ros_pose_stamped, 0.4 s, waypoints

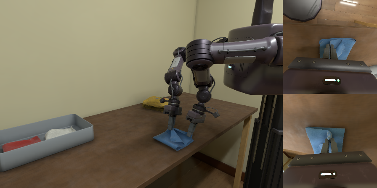R 375 -136 846, 12 28 -95, -74 -61 -28, 8. L 297 -58 845, 29 7 -95, 74 61 27, 2. Base. Camera 618 780 1271, -8 -97 -25, -100 8 2
right_pose: {position: {x: 0.3745, y: -0.1358, z: 0.8456}, orientation: {x: -0.897, y: 0.414, z: 0.004, w: 0.156}}
right_gripper: {position: 0.0076}
left_pose: {position: {x: 0.2970, y: -0.0576, z: 0.8448}, orientation: {x: 0.430, y: 0.890, z: 0.098, w: 0.117}}
left_gripper: {position: 0.0024}
base: {forward: 0.0000, left: 0.0000, turn_left: 0.000}

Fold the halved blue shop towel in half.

right_pose: {position: {x: 0.3661, y: -0.1423, z: 0.8342}, orientation: {x: -0.897, y: 0.414, z: 0.004, w: 0.156}}
right_gripper: {position: 0.0066}
left_pose: {position: {x: 0.2906, y: -0.0636, z: 0.8341}, orientation: {x: 0.431, y: 0.890, z: 0.098, w: 0.118}}
left_gripper: {position: 0.0000}
base: {forward: -0.0001, left: 0.0000, turn_left: 0.000}
